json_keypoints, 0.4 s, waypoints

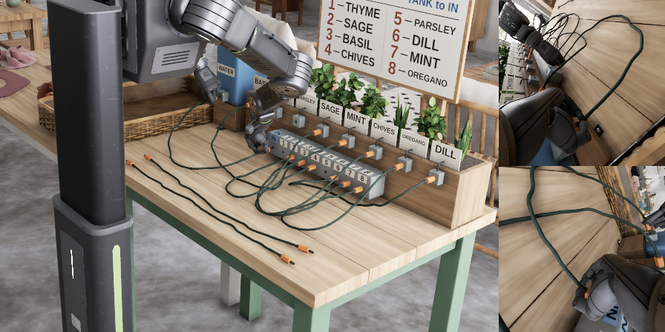R 499 85 26, 34 -24 -91, 2 97 -25, 0, tips 15 32 90, 16 46 91, 5 38 52, -9 37 46, -18 35 42. L 519 381 103, 32 24 -92, 0 97 26, 0, tips 14 -32 90, 16 -46 91, 5 -38 52, -9 -37 46, -18 -35 42. Base. Camera -812 -1364 826, 60 69 -39, 76 -64 4
{"right": {"points": [458.0, 114.7, 135.1, 498.6, 75.7, 28.6, 499.0, 95.0, 23.6], "thumb": [14.6, 31.7, 90.3], "index": [15.6, 46.2, 91.5], "middle": [5.5, 37.7, 51.8], "ring": [-8.7, 36.9, 46.2], "little": [-18.3, 35.0, 42.3]}, "left": {"points": [480.7, 351.6, 213.0, 518.8, 390.3, 105.6, 518.8, 370.9, 100.5], "thumb": [14.4, -31.8, 90.4], "index": [15.6, -46.3, 91.5], "middle": [5.4, -38.3, 52.4], "ring": [-8.7, -36.7, 46.3], "little": [-18.4, -35.3, 42.2]}, "base": [0.0, 0.0, 0.000]}

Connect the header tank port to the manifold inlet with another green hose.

{"right": {"points": [467.3, 115.6, 136.2, 508.0, 76.5, 29.8, 508.4, 95.9, 24.7], "thumb": [16.6, 42.5, 84.0], "index": [17.9, 36.2, 85.3], "ring": [-8.9, 37.2, 45.8], "little": [-17.7, 34.2, 43.1]}, "left": {"points": [490.3, 350.4, 214.7, 528.4, 389.1, 107.2, 528.4, 369.8, 102.1], "thumb": [15.7, -43.3, 83.9], "index": [17.8, -36.2, 86.0], "middle": [5.4, -38.3, 52.6], "ring": [-8.8, -37.0, 46.0], "little": [-17.8, -34.4, 42.9]}}
